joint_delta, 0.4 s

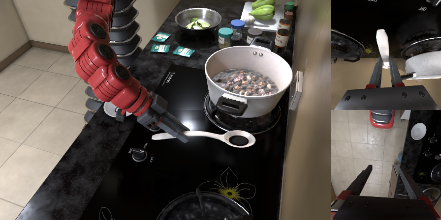R joints 7 37 -23 4 17 -40 46, 601 116 380, 0 0 -100, 0 100 0, 80. L joints 48 20 -14 6 -59 -27 87, 553 628 103, -17 69 -71, -97 -24 0, 18. Torso joints 875. Camera 1010 768 665, -66 -27 -70, -34 94 -4

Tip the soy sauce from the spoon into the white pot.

L481521502485527495521483
